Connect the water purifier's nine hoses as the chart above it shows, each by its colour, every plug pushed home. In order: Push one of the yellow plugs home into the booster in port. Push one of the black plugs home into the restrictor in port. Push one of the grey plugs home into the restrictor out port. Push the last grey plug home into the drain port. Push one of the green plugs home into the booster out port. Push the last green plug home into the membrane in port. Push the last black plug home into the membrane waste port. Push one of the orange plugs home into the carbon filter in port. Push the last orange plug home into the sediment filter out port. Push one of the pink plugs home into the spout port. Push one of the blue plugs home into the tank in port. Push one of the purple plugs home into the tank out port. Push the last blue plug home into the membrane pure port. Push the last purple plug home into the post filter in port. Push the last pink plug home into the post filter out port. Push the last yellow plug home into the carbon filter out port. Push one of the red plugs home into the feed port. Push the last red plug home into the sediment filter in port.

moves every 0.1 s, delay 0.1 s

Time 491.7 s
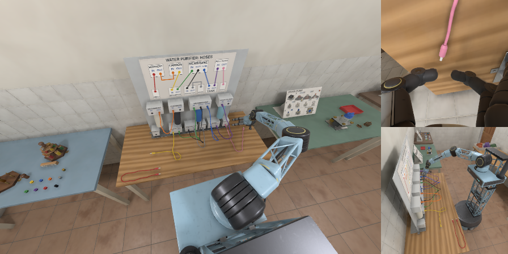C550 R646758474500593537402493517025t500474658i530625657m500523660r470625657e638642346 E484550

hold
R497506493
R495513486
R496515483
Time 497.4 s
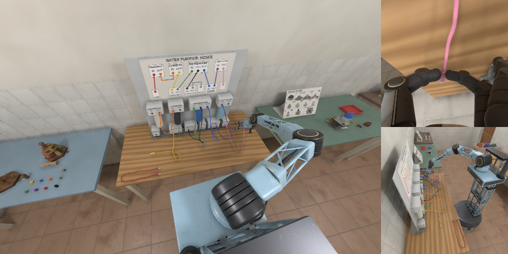C550 R641754462497593537402491515007t500481658i530607670m500512660r470600674e645636337 E484550

R477442491495492506500t500515491i500493504m500479487r500498501
R476442491495492506500t500517489m500477485r500498501e506476489
R475442491496492506500t500518488m500474483e506479487
R475443490496492505500r500498500e504475488
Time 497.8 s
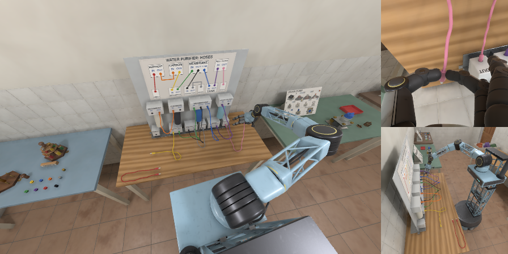C550 R630730458487594531401485505007t500481658i530599675m500512660r470596676e649622331 E484550

R475442490496492505500i500499500e502474491
R475442491496492506500e501477492
R475443491497491506500e500478493
R472444490497491505500i500497501e498477496
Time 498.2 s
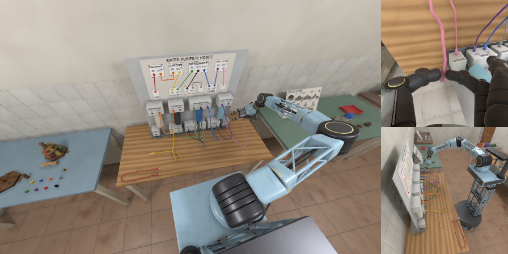C550 R621708454479594526402479496007t500481658i530598675m500511660r470594676e650610327 E484550

R465448491496491504500e495478501
R458455493496491503500e492479507
R452465497496491502500e489482513
R449474503496492501500e484485523
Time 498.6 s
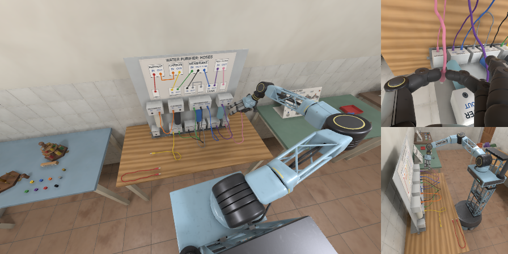C550 R604684450471594518405474483007t500481658i530595676m500511660r470594676e648600326 E484550

R457486511497494500500e483493527
R473498520
R489503519499498501500
R497502510t500517488i500499501m500476484
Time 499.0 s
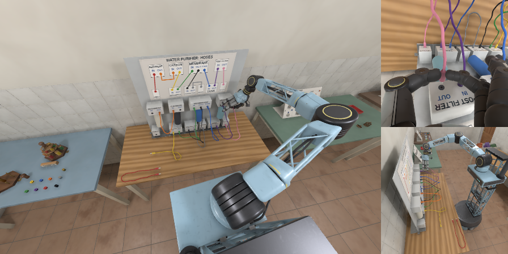C550 R589680456470594513406473477007t500481658i530595676m500511660r470594676e642596336 E484550

R499500502t500515490i500498501m500479487r500499501
Rt500512492i500495502m500484491r500496502
Rt500509494i500496501m500489494
Ri500499500r500499501
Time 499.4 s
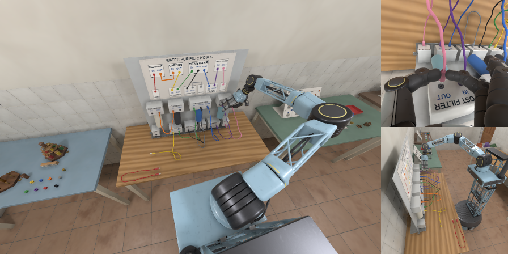C550 R588680457469594512407472476007t500481658i530592677m500511660r470593677e640598339 E484550

Ri500502499r500501500
hold
Ri500502499r500502499
Ri500511495r500513493
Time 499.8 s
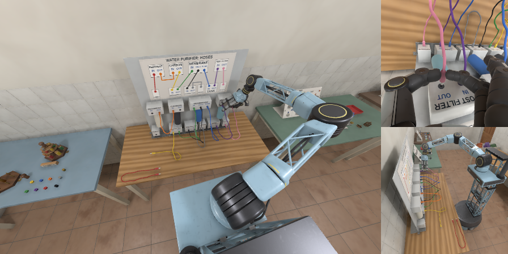C550 R588680457469594512407472476007t500481658i530593677m500512660r470593677e640598339 E484550

Ri500517491r500517491
Ri500517491r500517491
Ri500516490r500516489
Ri500516489r500515488
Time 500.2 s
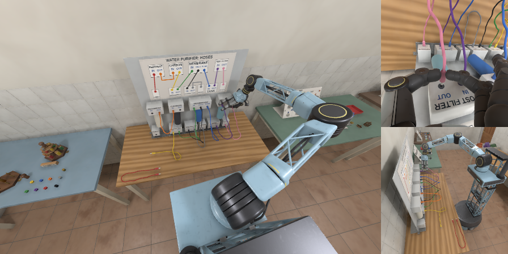C550 R588680457469594512407472476007t500481658i530609668m500512660r470610668e640597339 E484550

Ri500514489r500513489
Ri500510492
hold
hold
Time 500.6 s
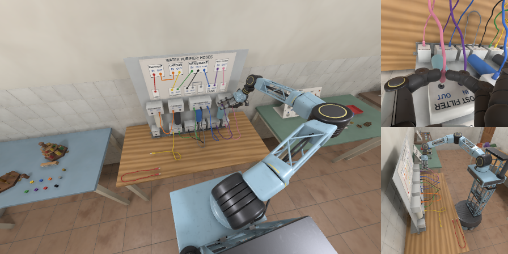C550 R588680457469594512407472476007t500481658i530623658m500512660r470624657e640598339 E484550

hold
hold
R500501501500501503500
R500501503499501507500
R500502504499501510500
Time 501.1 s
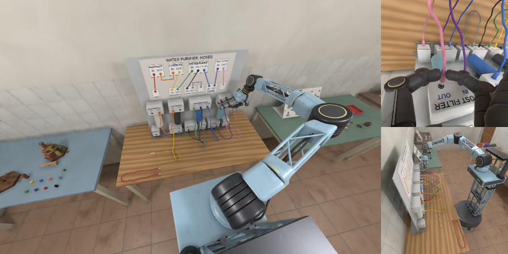C550 R588680457467594512407471477007t500481658i530626656m500512660r470625656e641598339 E484550

R499504505499501511500
R500503504498501510500
R500502503499501508500
R499501502500501505500
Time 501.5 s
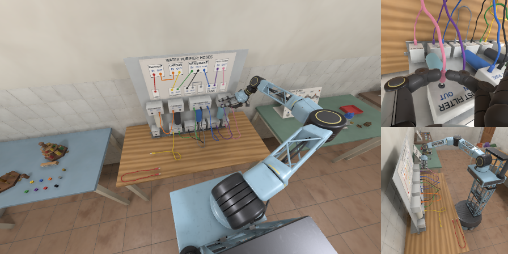C550 R588681459454588511412457479007t500481658i530626656m500512660r470625656e642607339 E484550

hold
hold
hold
hold
hold
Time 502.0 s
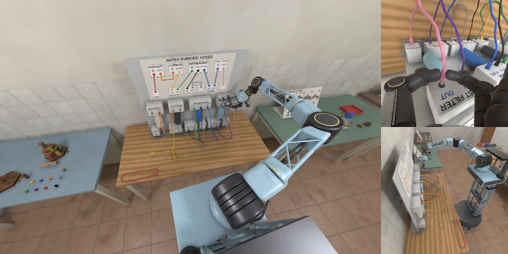C550 R587681460450586511414453479007t500481658i530626656m500512660r470625656e643610339 E484550

R500500500500501500500
R499501501501502500500
R499501501501503500500
R499500501501502500500e502502497
R498501503501501500500e501505499
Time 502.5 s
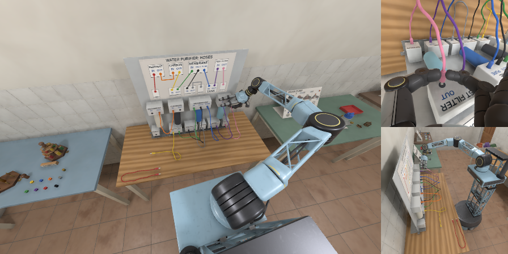C550 R587682460450586514414453481007t500481658i530626656m500512660r470625656e643610338 E484550

R497503504
R496503504
R497502504
R499500503
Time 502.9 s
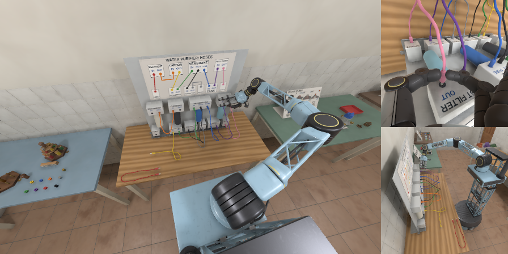C550 R586683462451586515414453482007t500481658i530626656m500512660r470625656e643611339 E484550

R500499503
R499499503
R499500504
R499500504
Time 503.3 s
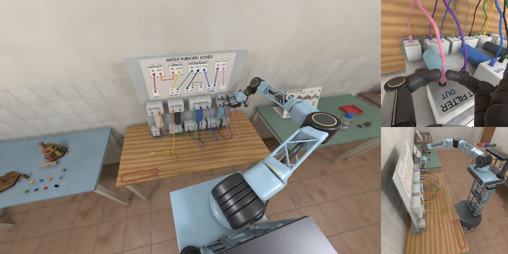C550 R586683463451586515414453482007t500482658i530626656m500512660r470625656e642611340 E484550

R498500505
hold
hold
hold
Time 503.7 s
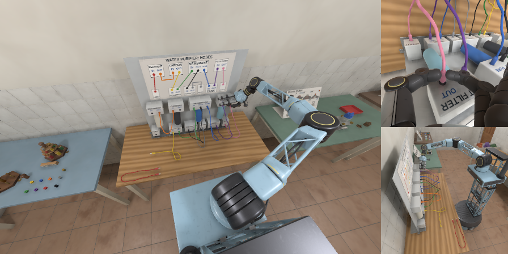C550 R586683464451586515414453482007t500482658i530626656m500512660r470625656e641611342 E484550

hold
hold
hold
hold
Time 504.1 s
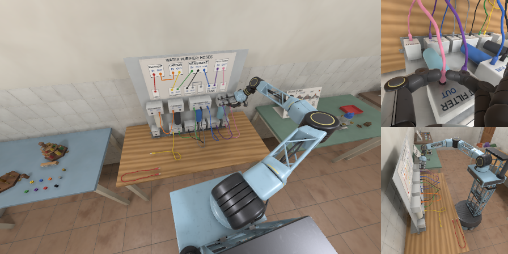C550 R586683464451586515413453482007t500482658i530626656m500512660r470625656e641611342 E484550

hold
hold
Rt500507496m500491495r500501499
R499500499t500502499m500497499r500501500
R499501496500499500500t500499500m500500501r500499500
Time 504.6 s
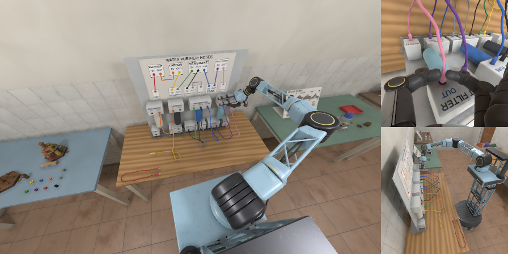C550 R586683464451586515413453482007t500482658i530626656m500512660r470625656e641611342 E484550

R500502492500497500500m500501500r500499501
R500503490500496500500t500499500
R500504491500497500500t500498500m500502500
R500502495t500496500i500499501m500507500
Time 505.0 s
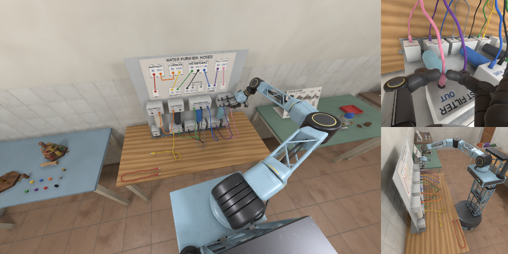C550 R586683462450586514414453479008t500481658i530626656m500512661r470625656e642612340 E484550

R500500498t500496500m500507500
Rt500498500
hold
hold
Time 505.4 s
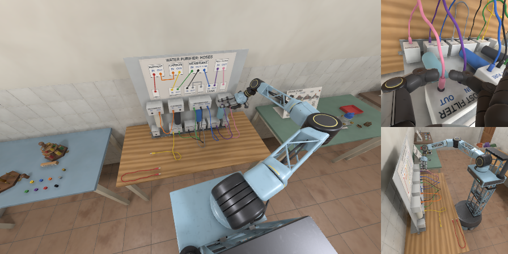C550 R586684460450586513414453478018t500477658i530625656m500519661r470625656e643612339 E484550

hold
hold
hold
Rt500505500m500496499
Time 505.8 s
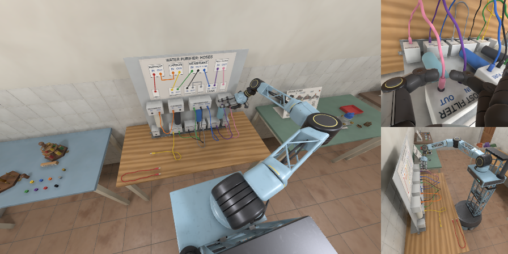C550 R586684460450586513414453478019t500477658i530625656m500520661r470625656e643612339 E484550

Rt500507500m500494499
hold
Rm500495500
Rt500503500m500495500
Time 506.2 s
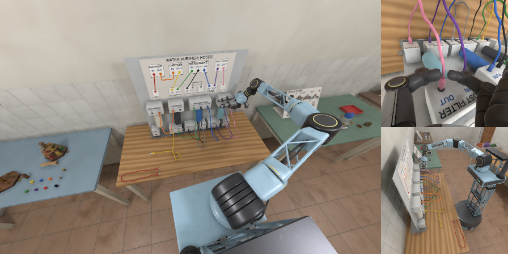C550 R586684460450586513414453478009t500482658i530625656m500515660r470625656e643612339 E484550

Rt500503500m500495500
Rt500504500m500495500
Rt500504500m500495500
Rt500505500m500495500
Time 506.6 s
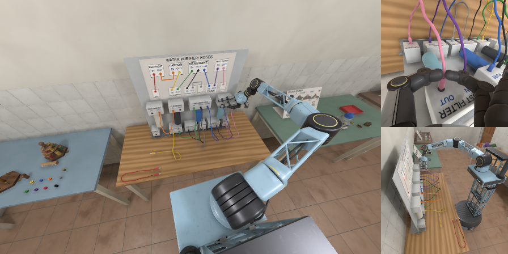C550 R586684460450586513414453478001t500485658i530625656m500510660r470625656e643612339 E484550

Rt500501499m500494499
Rt500504497i500499501m500494496r500499501
Rt500510493i500495504m500485490r500495504
R499500502t500513492i500493506m500482488r500493506
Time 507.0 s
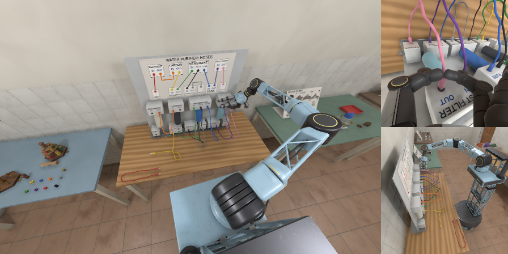C550 R586684460450586513414453478000t500486659i530625657m500509661r470624657e643612339 E484550

R498500505t500512493i500493506r500492506
R497500509t500511493i500492506m500484490r500492506
R497500511500499500500t500513492i500492506m500481488r500492506
R497500514t500514491i500492506m500479486r500492505
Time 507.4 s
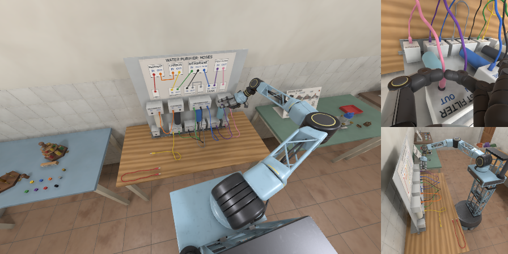C550 R585684462450586512414453478000t500486659i530616664m500509661r470615664e642612341 E484550

R496500516t500516490i500492505m500476484r500492505
R496500515t500517489i500492505m500474482r500492505
R495501514t500519487i500493504m500471479r500492504
Ri500492504r500493504
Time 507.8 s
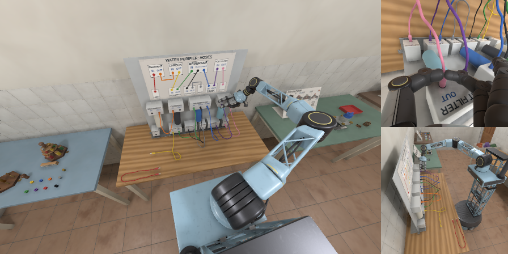C550 R585684464450586512415453477000t500487658i530606671m500509660r470606670e640612344 E484550

Rr500493504
Ri500494503
Ri500494503r500494503
R496501511500500500500m500472480
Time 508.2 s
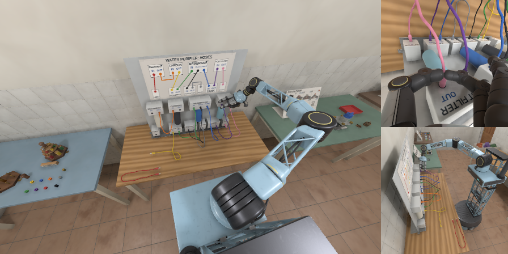C550 R585684464450586512415453477000t500487658i530599675m500509660r470598674e640612344 E484550

hold
hold
R496501508t500516489i500502499m500475482r500502499e497504505
R496501504t500505495i500514492m500489492r500513494e499504503
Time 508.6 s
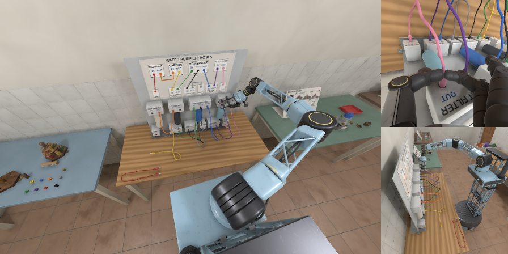C550 R585684464450586513414453477000t500487658i530595676m500509660r470595676e641612344 E484550

R497501501t500493500i500524486m500507498r500522487
R499500497t500489500i500522486m500514501r500521487
R503492491t500488501i500516489m500517502r500516489
R507482484500499499500t500490501i500506495m500512502r500511491
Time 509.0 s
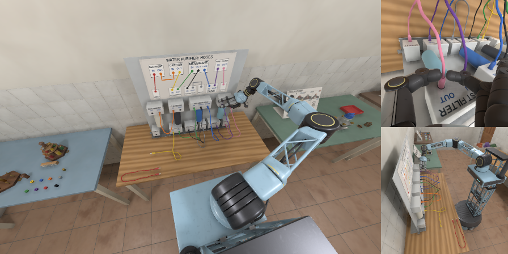C550 R585684462450586513415453477008t500482657i530617664m500513658r470613666e642613341 E484550

R498472477500497497500t500496500i500505496m500504500
R481469471501494495500i500504496e504472485
R464472469501491494500t500501500m500499500e500471489
R455478468501490494500i500503497e495469495
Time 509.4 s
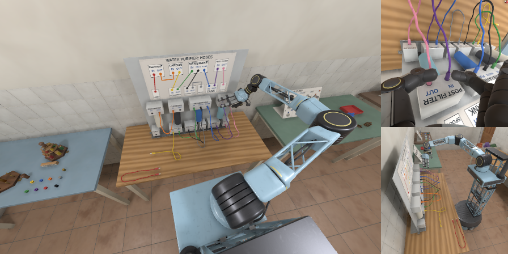C550 R581673451454588511414459471027t500474658i530622659m500524660r470624657e645603334 E484550

R450484469501489494500i500505496e492472500
R447490468500489494500e491477503
R446496468500489495500i500503497e489482508
R447501468500489496500e489485509
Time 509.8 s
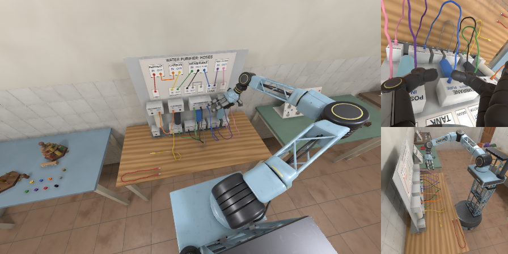C550 R559667437462592506415468457025t500475658i530625657m500523660r470624657e642591333 E484550

R448504467500489497500e488487511
R448506467500489497500e486488514
R449508467500490497500e484491517
R449510468500490497500e482493520
